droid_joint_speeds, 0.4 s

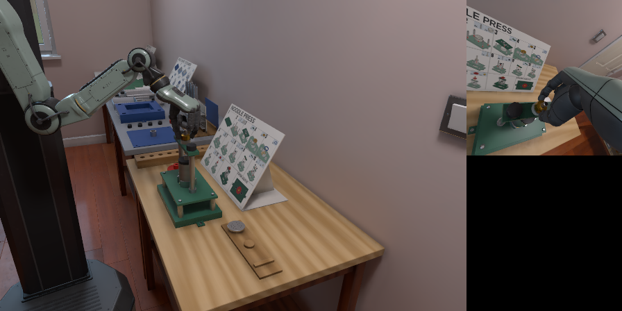R joints -67 9 117 -10 -90 14, 303 473 1023, 0 0 -100, 65 76 0, 9, tips 10 35 149, 29 73 150, 8 53 84, -14 50 74. Torso joints 765. Base. Camera 1246 85 1397, -78 47 -40, 51 86 3

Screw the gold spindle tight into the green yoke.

[0.00, 0.00, 0.00, 0.00, 0.00, 0.00, 1.00, 0.004, -0.029, 0.005, -0.014, 0.031, 0.007, 0.000, 0.000, 0.000, 0.000, 0.000, 0.000, 0.000, 0.000, 0.000, 0.000]
